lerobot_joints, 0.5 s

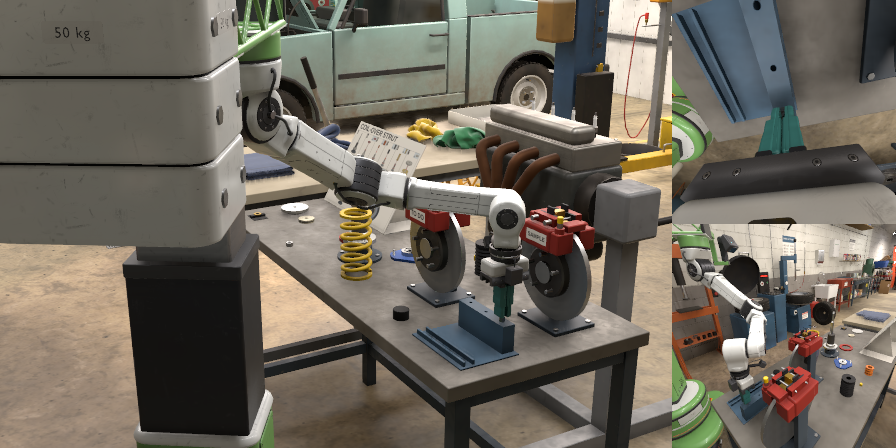R joints 31 55 78 66 -54 -85 55, 512 -513 857, 0 0 -100, 50 -86 0, 5. Torso joints 537. Base. Camera -1291 -351 1665, 94 11 -32, 11 -99 -2
{"j1.pos": 31.2, "j2.pos": 55.0, "j3.pos": 78.3, "j4.pos": 65.8, "j5.pos": -53.7, "j6.pos": -85.4, "j7.pos": 54.9, "grip.pos": 6, "t1.pos": 536.7, "forward.pos": 0.0, "left.pos": 0.0, "turn_left.pos": 0.0}

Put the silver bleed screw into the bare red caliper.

{"j1.pos": 29.9, "j2.pos": 59.4, "j3.pos": 71.5, "j4.pos": 74.2, "j5.pos": -55.4, "j6.pos": -97.3, "j7.pos": 30.6, "grip.pos": 0, "t1.pos": 536.6, "forward.pos": 0.0, "left.pos": 0.0, "turn_left.pos": 0.0}
